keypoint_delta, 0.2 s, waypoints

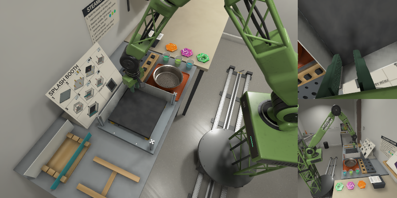R -64 775 552, 0 100 0, -65 0 -76, 26. Base. Camera 938, 1 84 54, 100 -2 0

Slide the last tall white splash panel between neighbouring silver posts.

R448502460506500498489499503 B500500500
